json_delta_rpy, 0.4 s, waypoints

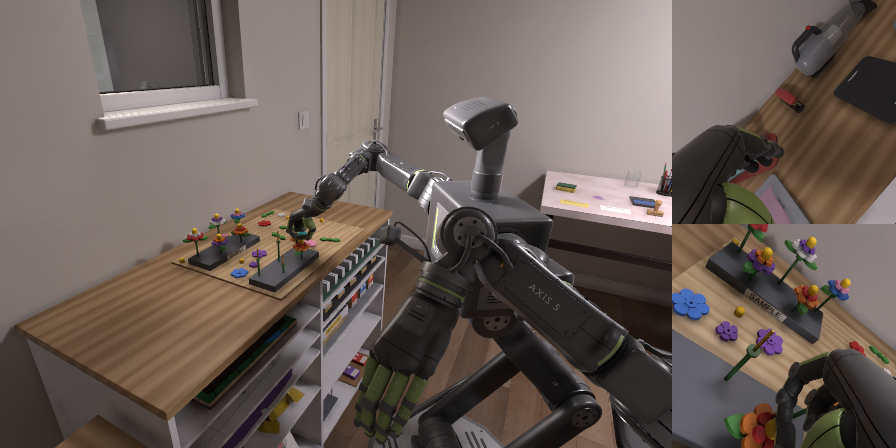R 441 -303 95, 1 -1 -100, 79 -61 1, 0, tips 17 40 104, 22 50 105, 7 44 64, -10 42 57, -22 42 52. L 333 456 236, 0 0 -100, -77 -64 0, 96, tips 15 12 123, 21 -106 124, 4 -106 125, -13 -107 122, -28 -104 102. Base. Camera 449 826 637, -10 -91 -40, -99 10 1

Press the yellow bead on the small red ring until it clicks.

{"right": {"position": {"x": 0.0, "y": -0.6, "z": 6.8}, "rotation": {"roll": -0.1, "pitch": 0.9, "yaw": 0.0}, "grip": 0.15, "thumb": {"thumb_x": -0.1, "thumb_y": -15.0, "thumb_z": 4.3}, "index": {"index_x": -5.4, "index_y": 17.8, "index_z": 3.2}, "middle": {"middle_x": -0.3, "middle_y": -0.9, "middle_z": 10.3}, "ring": {"ring_x": 0.0, "ring_y": -1.6, "ring_z": 6.2}, "little": {"little_x": 1.0, "little_y": -2.0, "little_z": 5.2}}, "left": {"position": {"x": 2.8, "y": -0.9, "z": -0.2}, "rotation": {"roll": 0.0, "pitch": 0.1, "yaw": 0.0}}, "base": {"forward": 0.0, "left": 0.1, "turn_left": 0.0}}
